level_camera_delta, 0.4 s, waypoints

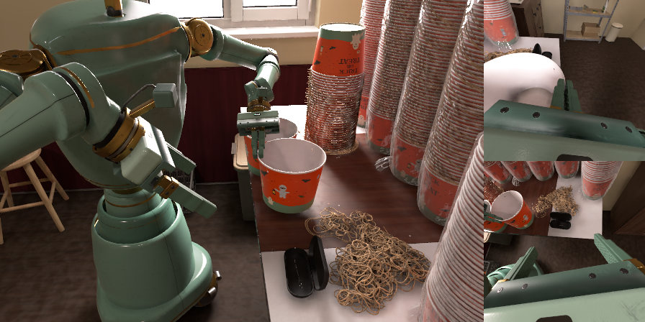R -75 308 441, 63 74 23, 34 0 -94, 110. L 33 463 804, -5 46 -89, -99 12 11, 4. Camera 632, -1 52 86, 100 2 0

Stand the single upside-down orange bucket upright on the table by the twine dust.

R500500500500500500501 L498525502498498499496
